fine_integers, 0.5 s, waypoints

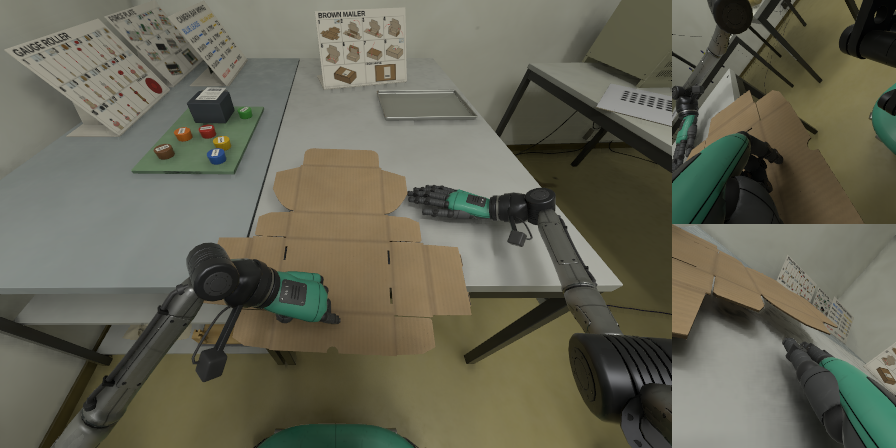R 638 -271 681, 20 35 -91, 46 79 40, 30, tips 56 104 74, 27 144 97, 5 153 102, -17 145 98, -40 123 84. L 367 48 722, 16 -1 -99, 5 100 0, 60, tips 15 4 125, 15 -97 126, 6 -43 74, -9 -40 66, -21 -39 59. Base. Head 0 34. Camera 195 0 1186, 66 0 -75, 0 -100 0
63811,-27135,68148,7774,28776,6111,2964,5590,10387,7440,2688,14374,9665,458,15327,10195,-1740,14483,9759,-4006,12330,8441,36734,4793,72160,731,29754,-102,5959,1481,434,12487,1536,-9704,12625,642,-4345,7408,-946,-4014,6595,-2110,-3860,5943,0,0,0,-18,6009

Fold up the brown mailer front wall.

64875,-20698,67871,7806,28827,6021,2895,5569,10421,7457,2697,14378,9659,435,15236,10260,-1749,14497,9742,-3992,12350,8379,36659,4774,72477,730,29744,-138,6655,1493,1130,12310,1536,-9946,12572,642,-4348,7465,-955,-4001,6581,-2064,-3951,5944,-18,-29,1,-24,6016
